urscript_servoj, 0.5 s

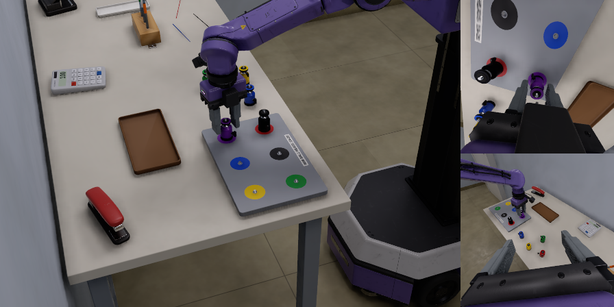R joints 125 76 70 127 86 47 -18, 510 -160 310, 58 59 -55, 79 -59 19, 94. L joints 100 -9 -6 32 31 -82 128, 676 167 54, 0 0 -100, 99 17 0, 38. Torso joints 770. Camera 982 1301 946, -20 -74 -64, -95 30 -5
servoj([2.1812, 1.3298, 1.2192, 2.2203, 1.5083, 0.8152, -0.3189]) # right
rq_move(0) # right
servoj([1.7521, -0.1632, -0.0970, 0.5570, 0.5433, -1.4225, 2.2371]) # left
rq_move(152) # left
set_torso([0.770])

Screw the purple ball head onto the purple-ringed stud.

servoj([1.7487, -0.1634, -0.0976, 0.5515, 0.5441, -1.4255, 2.2487]) # left
rq_move(255) # left
